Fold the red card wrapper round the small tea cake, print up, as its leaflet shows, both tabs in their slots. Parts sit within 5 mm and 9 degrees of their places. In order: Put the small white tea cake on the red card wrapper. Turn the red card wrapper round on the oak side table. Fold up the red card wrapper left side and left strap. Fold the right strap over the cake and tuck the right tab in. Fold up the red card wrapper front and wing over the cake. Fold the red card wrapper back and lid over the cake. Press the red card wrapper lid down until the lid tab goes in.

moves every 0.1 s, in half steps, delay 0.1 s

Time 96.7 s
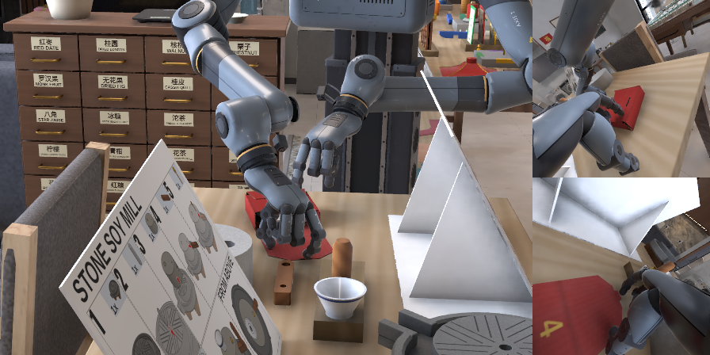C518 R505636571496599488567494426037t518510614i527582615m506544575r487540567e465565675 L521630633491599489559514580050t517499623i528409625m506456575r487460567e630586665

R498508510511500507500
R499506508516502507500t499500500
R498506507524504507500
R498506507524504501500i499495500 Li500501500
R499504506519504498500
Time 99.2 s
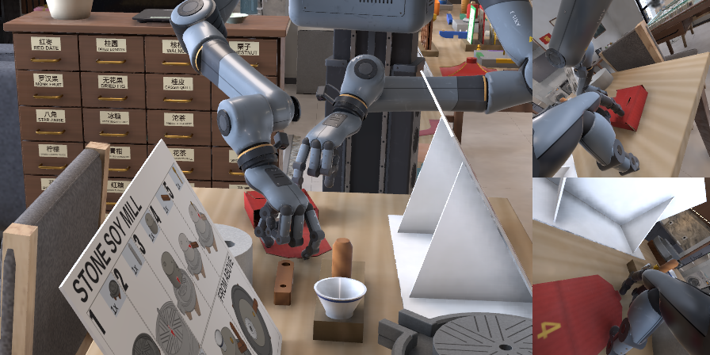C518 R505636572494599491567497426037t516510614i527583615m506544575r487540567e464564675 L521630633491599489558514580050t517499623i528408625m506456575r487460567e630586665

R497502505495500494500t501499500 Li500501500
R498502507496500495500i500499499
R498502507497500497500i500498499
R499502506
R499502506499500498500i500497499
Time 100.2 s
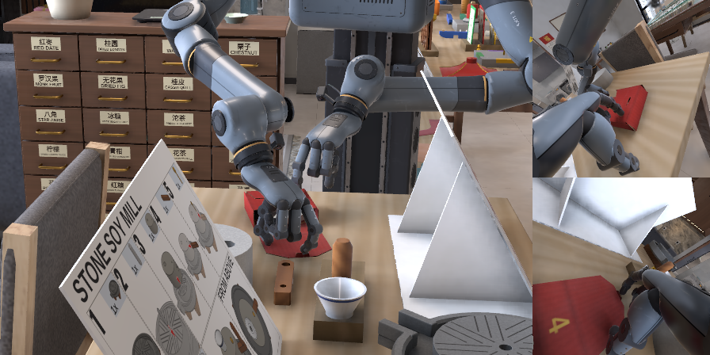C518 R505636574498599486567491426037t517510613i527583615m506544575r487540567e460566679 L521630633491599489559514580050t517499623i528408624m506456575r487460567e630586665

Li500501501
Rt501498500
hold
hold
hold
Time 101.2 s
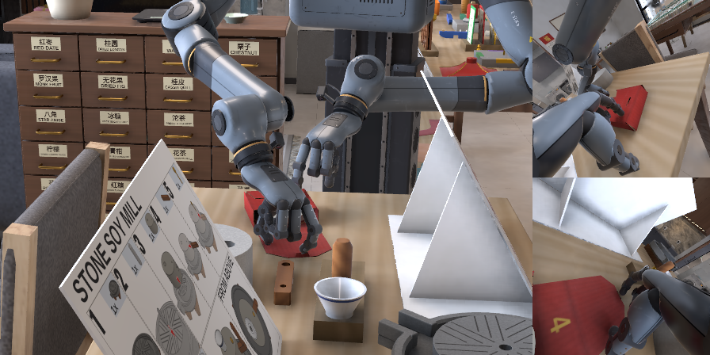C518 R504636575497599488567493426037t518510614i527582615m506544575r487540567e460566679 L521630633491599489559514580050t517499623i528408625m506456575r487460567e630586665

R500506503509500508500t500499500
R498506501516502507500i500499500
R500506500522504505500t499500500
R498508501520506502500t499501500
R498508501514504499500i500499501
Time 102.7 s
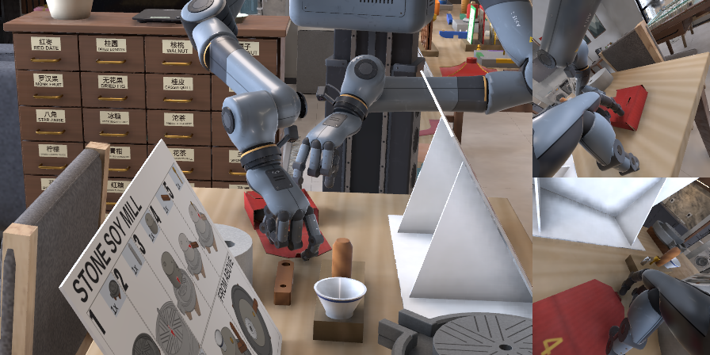C518 R506636573495600507557509418036t517510614i527582615m506544575r487540567e470562671 L522630633491599489559514580050t517499623i528408625m506456575r487460567e630586665

Li500502501
hold
hold
R498508507
R497506513
R497506513 Li500501500
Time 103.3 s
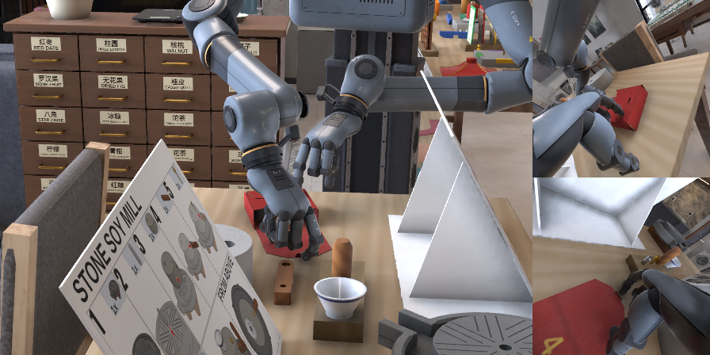C518 R506636573495600507557509418037t517510614i527583615m506544575r487540567e470562671 L521630633491599489558514580050t517499623i528408626m506456575r487460567e630586665

R496506511
R498504507
R498496504i500499500
R497482503503496500500
R495466504501492502500i500498500
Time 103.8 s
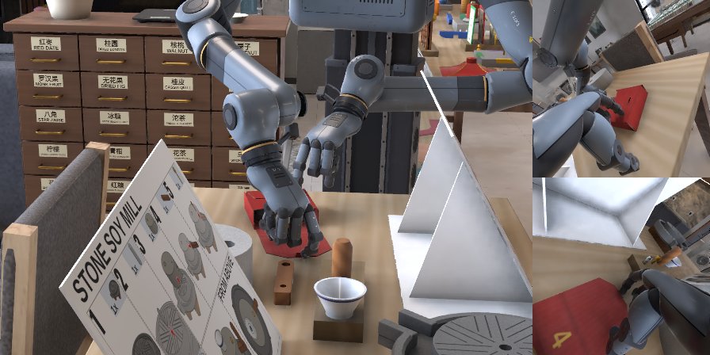C518 R505635575494600508557510418038t517510614i527585615m506544575r487540567e466562672 L521630633491599489558514580050t517499623i528409625m506456575r487460567e630586665

R490446510501484502500i500497500e466474502
R485434520500474500500i499496499e454468504 Li500501499
R478434533502470499500i499494499
R473442546503468500500i499493499
R470456558503470500500
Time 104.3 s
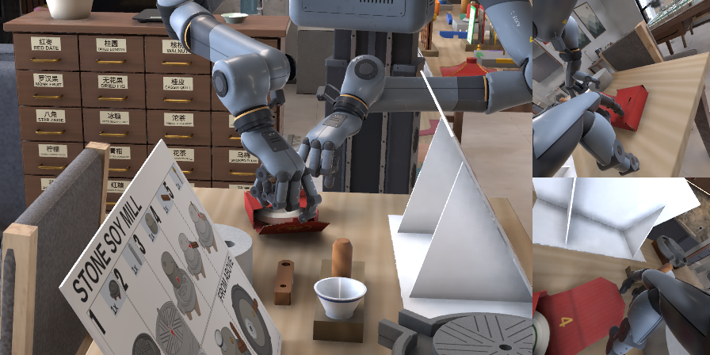C518 R502619581492600506572510431038t517510614i527584615m506544575r487540567e454555676 L521630633491599489559514580050t517499623i528409624m506456575r487460567e630586665

R471472565503472500500i499495500 Li500500501
R471494572503476500500
R473518574503480500500
R476548553503488500500i500499501
R480572526
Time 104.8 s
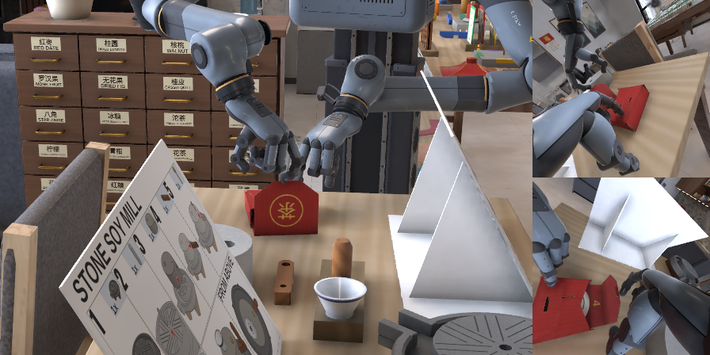C518 R496614599491600503586509449035t517510614i527578613m506544575r487540567e441556688 L522630634491599489559514580050t517499623i528407625m506456575r487460567e630585665

R491574495i500502501 Li500502500
R499562477i500502500
R504552473i500502500
R505542475i500502500
R503532475500500500500
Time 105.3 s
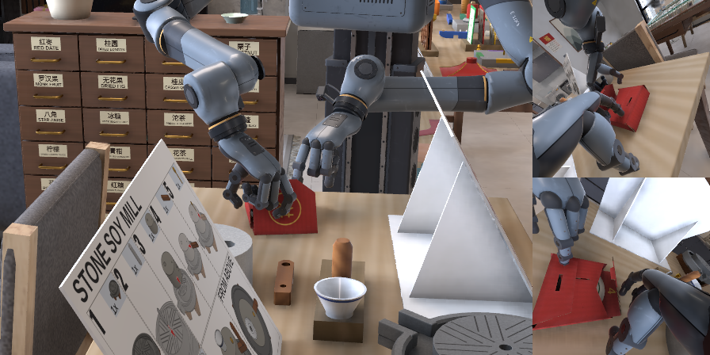C518 R494630597491599505586511450036t517510614i527581615m506544575r487540567e447561686 L521630633491599489559514580050t517499623i528409625m506456575r487460567e630586665

R504524476i500501500
R502518483i500501500 Li500500501
R501514492 Li500500501
Ri500500501
R499506498i500501501
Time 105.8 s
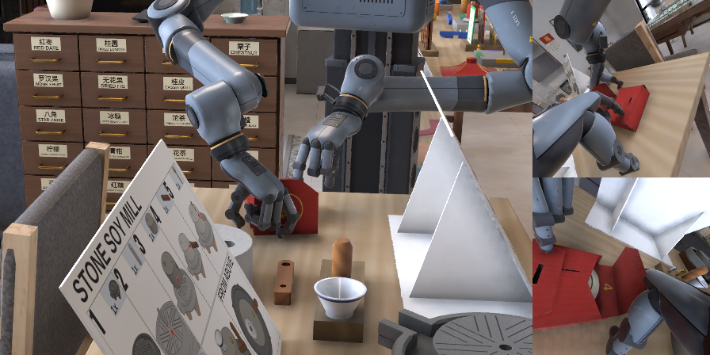C518 R495636592491599505586510450036t517510614i527582614m506544575r487540567e453562681 L522630633491599489559514580050t517499623i528408625m506456575r487460567e630585665

hold
Ri500502501
R496506501
R489506509501508502500i500503501
R483506517501512502500e474498522 Li500500499
R486502514500508500500
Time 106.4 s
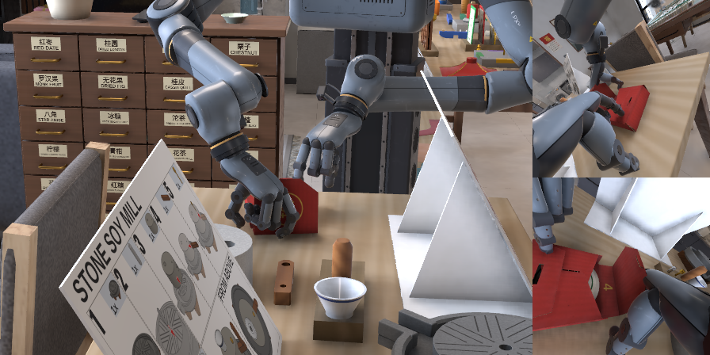C518 R494636593491599505585510448037t517510614i527583615m506544575r487540567e452563682 L522630633491599489558514580050t517499623i528409626m506456575r487460567e630586665

R492496509501504502500
R497488503505500506500i500499500
R500482500506496511500i500498500
R500478503507494512500i500497500
R501478507507496512500i499496499
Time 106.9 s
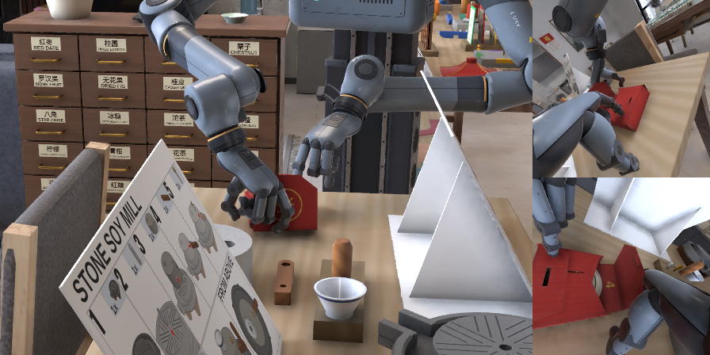C518 R492633595486599508583516447038t517510614i527585616m506544575r487540567e449560683 L521630633491599489559514580050t517499623i528408624m506456575r487460567e630586665

R499478508507494512500 Li500500501
R499480511507490512500
R499484511507490512500i499496500
R500488513507492512500
R503490513507492512500 Li500501500
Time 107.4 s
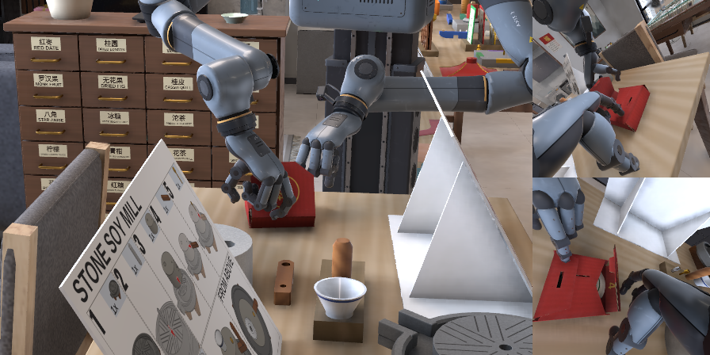C518 R492627598474596514584529454037t517510614i527583615m506544575r487540567e449556680 L521630633491599489559514580050t517499623i528408625m506456575r487460567e630586665

R504496515507494512500
R514502511506496511500
R529506507506496511500
R542506507504502507500i500501500 L501508502
R548506508501508502500i500502500
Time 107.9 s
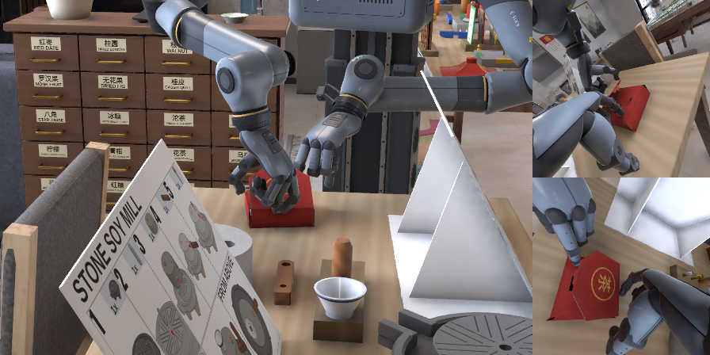C518 R496627601464592518582540459035t517510614i527580615m506544575r487540567e452555677 L521630633491599489558514580050t517499623i528408625m506456575r487460567e630586665

R531504506500508500500 L501506504
Ri500502500 L501504504
hold
Ri500502500 L500504503
hold
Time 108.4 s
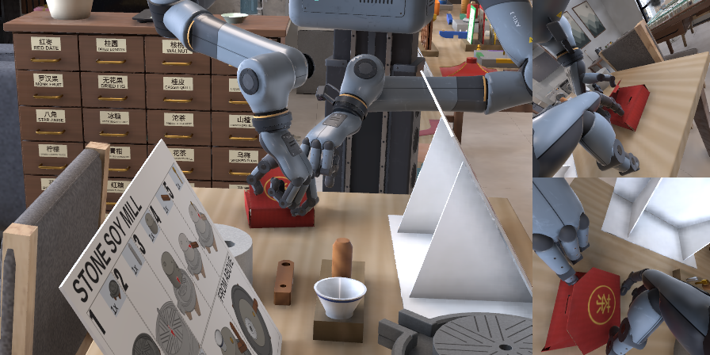C518 R502627602464591519580541456037t517510614i527582615m506544575r487540567e454556677 L522630634492599489558514580051t517499623i528407625m506456575r487460567e630586665

Li500503500
hold
R500502500500502500500
R501504504497512497500
R500508510494524492500
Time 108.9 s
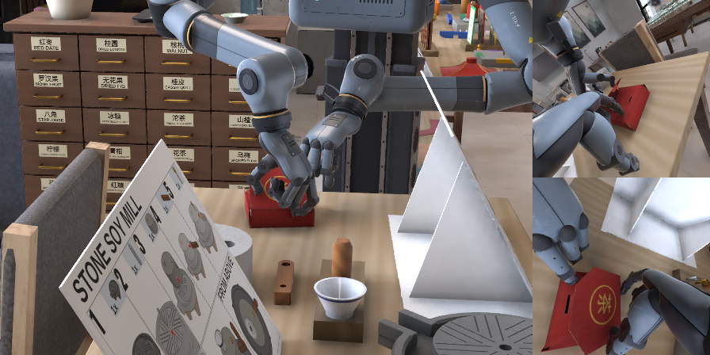C518 R502628602465592520579540454037t517510614i527583615m506544575r487540567e453556677 L522630634492599489558514580051t517499623i528407625m506456575r487460567e630586665

R499508511492532491500e476510525 Li499504501
R498508510495530491500
R501508507498518494500
Rt503500500i500499500 L501506502
Rt504500501
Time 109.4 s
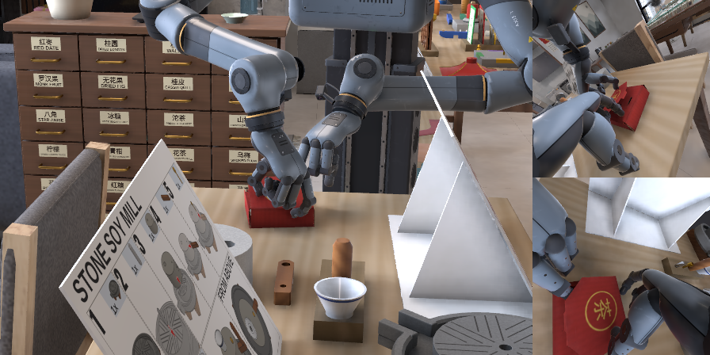C518 R502628604476594522570533436037t514510613i527583615m506544575r487540567e449558682 L521629634492599489558514580050t517499623i528408625m506456575r487460567e630586665

Rt505500501
hold
Rt505500501
Rt505500501
R501510504t505500501 L500506503
R501512504t505500501 L501506504
Rt505500501 L501506504
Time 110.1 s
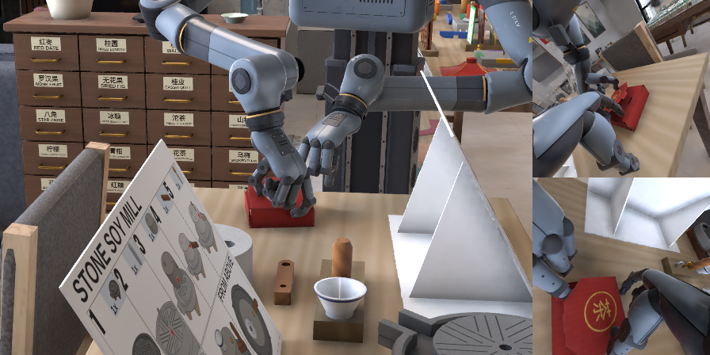C518 R502629604476594522569533436037t516509614i527582615m506544575r487540567e449558682 L521629634491599489558514580050t517499623i528408625m506456575r487460567e630586665

Rt505501501
Li499504499
Rt500501500
hold
Rt498501499
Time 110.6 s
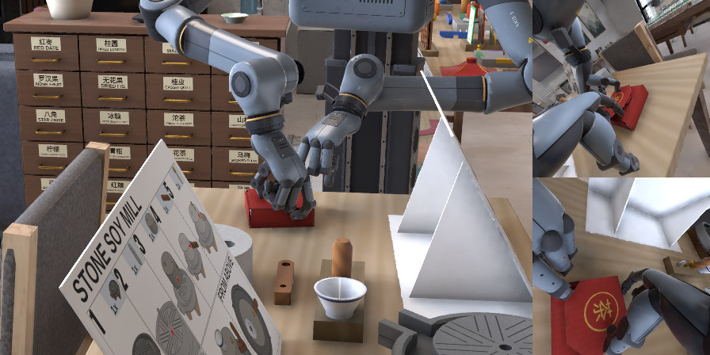C518 R502630605476594522570533436037t521510614i527582615m506544575r487540567e449559682 L521630635491599489558514580050t517499623i528408624m506456575r487460567e630586665

Rt498501499
R500502500499500498500t497500499 Li499504501
R500504500492500494500
R497508500487500487500
R496508501491500489500t499500500
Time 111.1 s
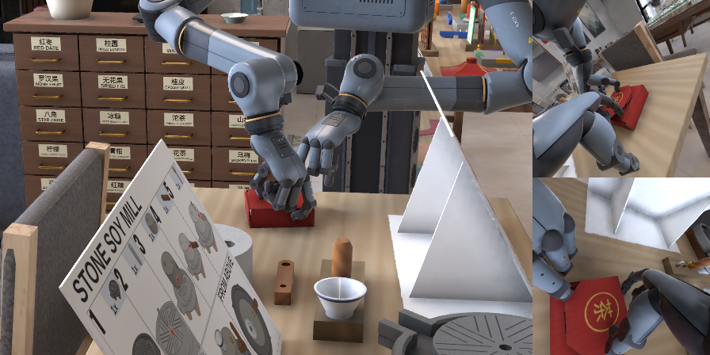C518 R502630605479596519571528435037t518510613i527582615m506544575r487540567e447560685 L521630634491599489558514580050t517499623i528408625m506456575r487460567e630586665

R497504500496500495500t498500501 Li499504501
hold
hold
Rt498500501
hold
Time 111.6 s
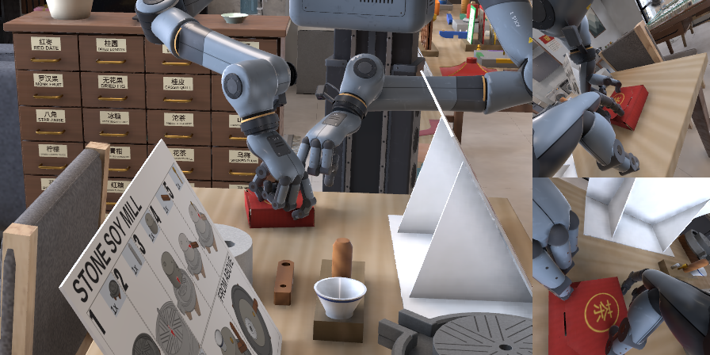C518 R502630604483597516571523434037t518510613i527582615m506544575r487540567e446560686 L521630635492599489558514580050t517499623i528408625m506456575r487460567e630586665

R497504500t498497505i500503504 L500504500t500503500i500502501
R497494500t497492510i500505510 L501494502t500508500i500496501
R493480501t498486509i501513509 L501482502t501513499i501492500
R484466503499502498500t500485505i501513505 L501470502t500511499i501487498
R476452502497506497500i501510501 L502460506502500499500
R463444505496510495500t502496500 L509452514503498497500
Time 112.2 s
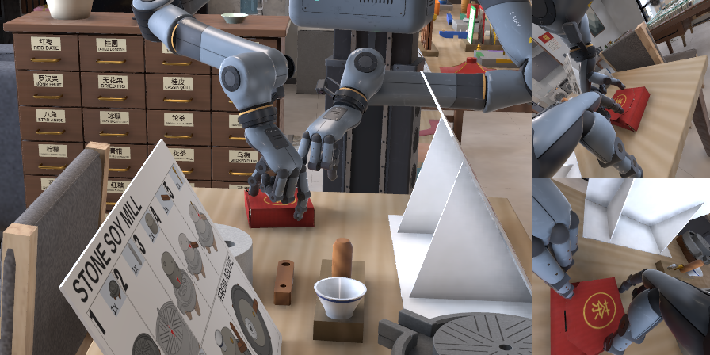C518 R500625605483597515571523433060t515494624i528598625m506544575r487540567e443558688 L522625635492599490558513580068t517511622i529397625m506456575r487460567e630585664

R449440508493512495500i500501500 L516448520506494495500t500501500
R438436509493512495500 L520444525508492494500e498498494
R434430508495514494500 L523438528508492494500e494498492
R435432506495514494500 L524440527508492494500e491502495
R441438507495514494500 L522446523508494494500
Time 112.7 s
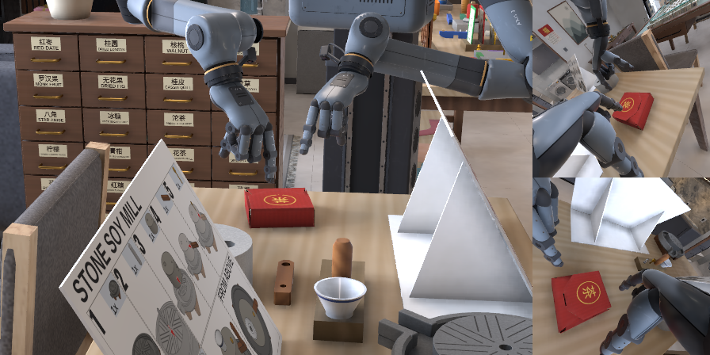C518 R485607606490599511563515424063t517493624i528600625m506544575r487540567e431550699 L527609641497600495554506584071t517513622i529395624m506456575r487460567e629585663

R454452507496512495500 L516456520506494495500e481512505
R467466504497508497500 L510468515505496496500e470538548
R483482501 L506482508e473536553
Le489514522
hold
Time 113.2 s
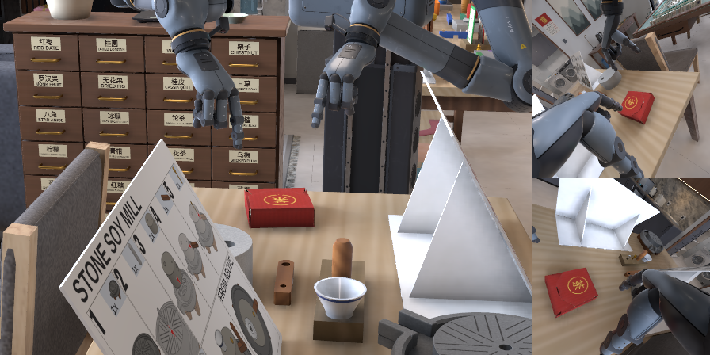C518 R476597608494599508557510419063t517493624i528600625m506544575r487540567e428546705 L530600645500600500551500586071t517513622i529395624m506456575r487460567e625591670

hold
R500500500
hold
hold
hold
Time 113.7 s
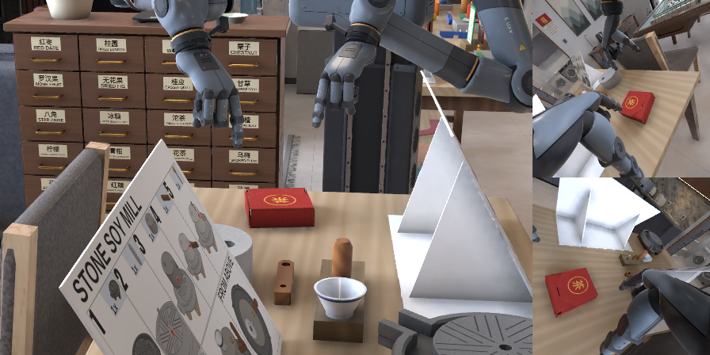C518 R476597608494599509557510419063t517493624i528600625m506544575r487540567e428546705 L530600645500600500551500586071t517513622i529395624m506456575r487460567e624591671

hold
hold
hold
L500500500
hold
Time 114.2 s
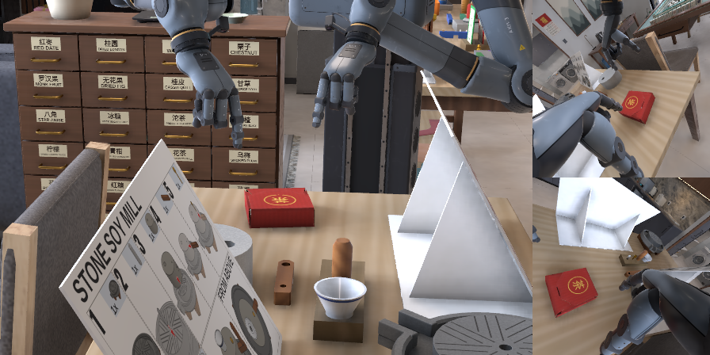C518 R476597608494599509557510419063t517493624i528600625m506544575r487540567e428546705 L530600645500600500551500586071t517513622i529395624m506456575r487460567e624591671

hold
hold
hold
hold
hold
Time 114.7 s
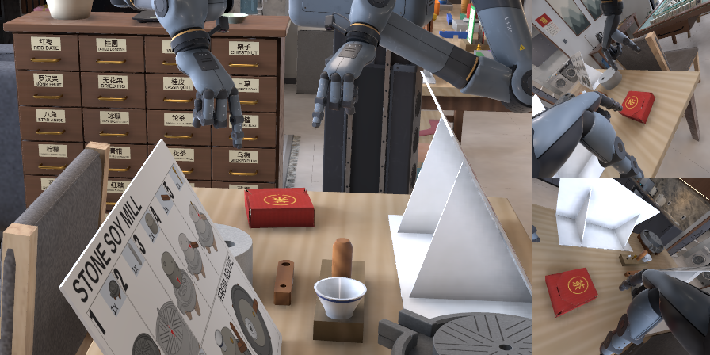C518 R476597608494599509557510419063t517493624i528600625m506544575r487540567e428546705 L530600645500600500551500586071t517513622i529395624m506456575r487460567e624591671

done
